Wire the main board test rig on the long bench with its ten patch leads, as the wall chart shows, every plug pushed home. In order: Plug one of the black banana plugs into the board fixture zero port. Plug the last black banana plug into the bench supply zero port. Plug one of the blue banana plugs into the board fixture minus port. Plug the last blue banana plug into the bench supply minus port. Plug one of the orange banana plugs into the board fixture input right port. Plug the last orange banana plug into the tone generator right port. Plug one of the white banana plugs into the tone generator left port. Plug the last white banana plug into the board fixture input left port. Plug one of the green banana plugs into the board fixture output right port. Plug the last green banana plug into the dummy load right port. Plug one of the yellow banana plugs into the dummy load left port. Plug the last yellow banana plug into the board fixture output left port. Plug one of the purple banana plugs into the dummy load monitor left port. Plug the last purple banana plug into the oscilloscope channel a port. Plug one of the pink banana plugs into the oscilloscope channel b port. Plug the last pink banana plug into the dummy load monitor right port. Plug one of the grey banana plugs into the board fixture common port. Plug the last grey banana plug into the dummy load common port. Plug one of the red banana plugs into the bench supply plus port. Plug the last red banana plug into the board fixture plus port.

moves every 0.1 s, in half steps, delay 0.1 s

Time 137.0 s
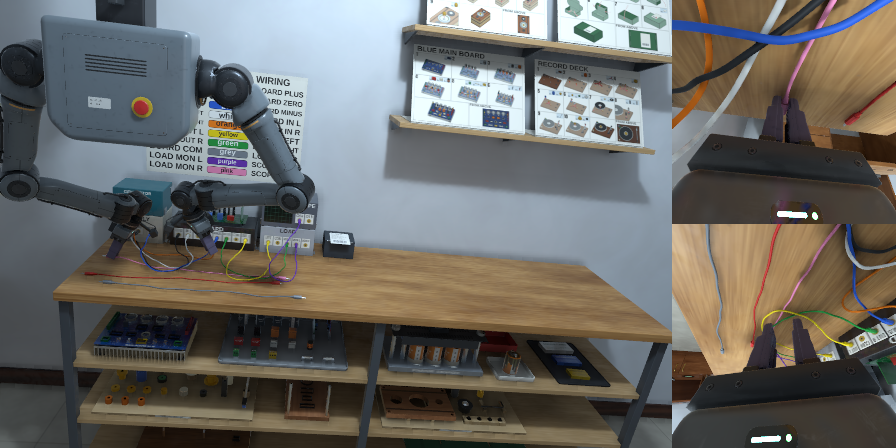C519 R416667627535591524444500583026e483599591 L329685638458591498504500400010e290609583

R498500499501508498500 L462462441499494502500
R500500497501508498500 L449480425499494502500
R500500500500508500500 L442490418499494502500
R500500500500510500500 L441492419500494500500
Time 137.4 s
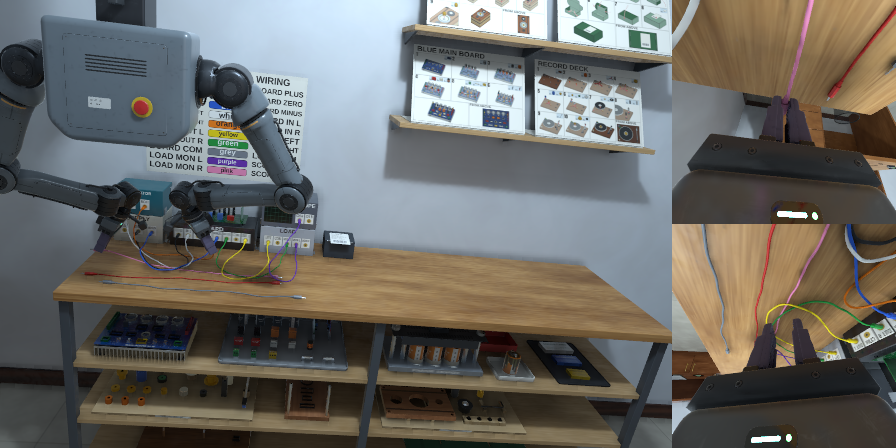C519 R417667627538590522449500586026e482600591 L321677627458591497508500400010e277604580

R501500498501510498500 L442494421500492500500
R500500500501508498500 L441496419499494502500
R500500500500508497500 L444498419499494502500
R500504500500508497500 L442500421500494500500
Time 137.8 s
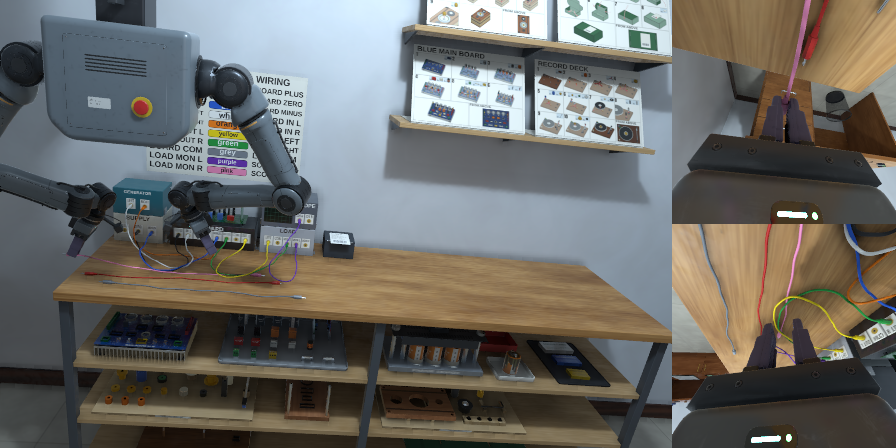C519 R417667627540590520455500589026e480601590 L308675609458591495513500401010e263597569

R496508502501508498500 L442500421500494500500
R493512502501508498500 L444500419500494500500
R490518503501508498500 L442500421500494500500
R489522504501508498500 L444500422500494500500
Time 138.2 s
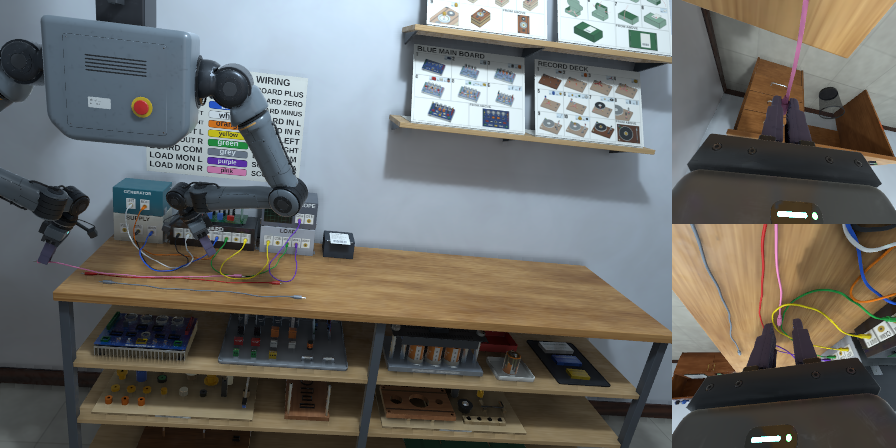C519 R416669627542589518461500592026e478603591 L296675591459591493518500402010e254588557

R489522504501508498500 L451502429499494502500
R491520505500506500500 L459502441
R491518505500504500500 L467502452500498500500
R493514502500504500500 L478502463500496500500
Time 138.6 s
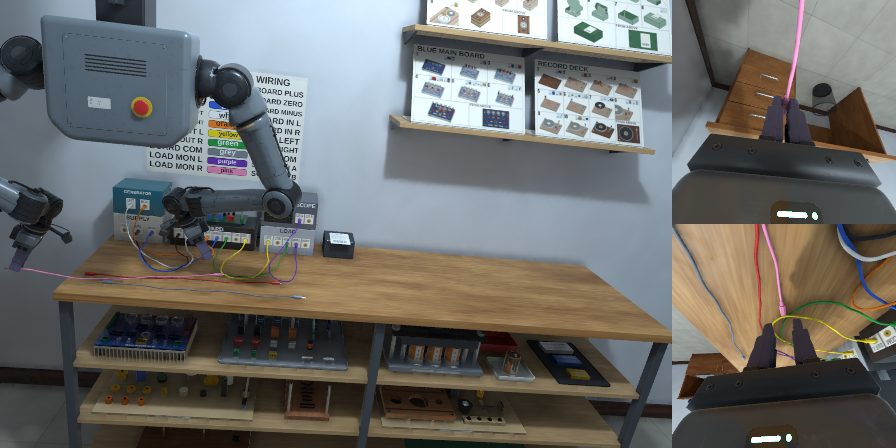C519 R414673628544588516466500594026e473605592 L285675576459591491521500402010e253581539

R496510499500504500500 L489502474
L495502494502500501500
hold
R500500500
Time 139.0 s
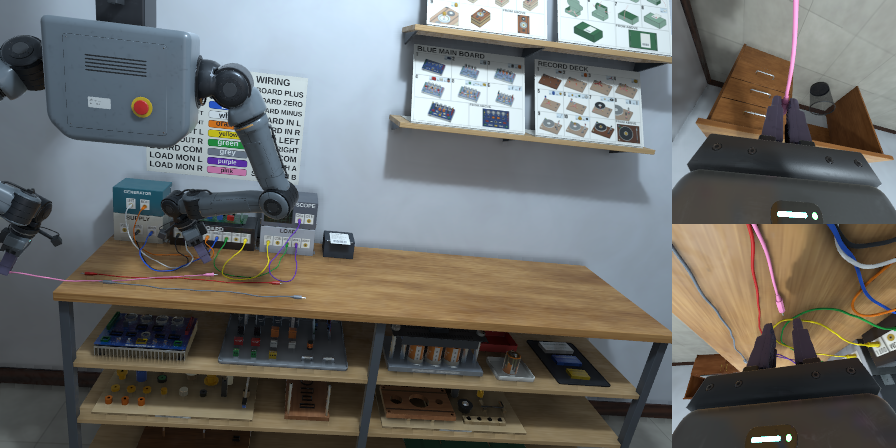C519 R412676629545588514469500595026e471606592 L282676571459591490523500403010e257578529

hold
hold
R503510500502500494497
R504522498505502486495
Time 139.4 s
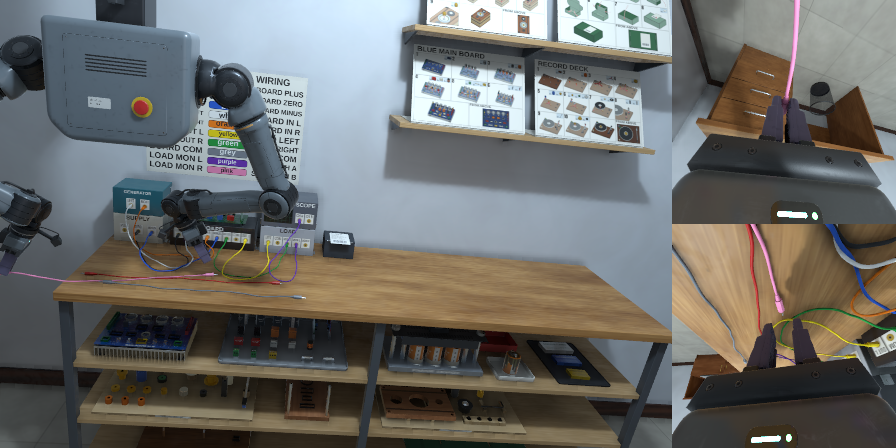C519 R412676629544588515469500595026e471606592 L282676570459591490523500403010e257578529

R506530499507502480500
R506536499507502480500
R506538499504502485500
R503536500502500491500
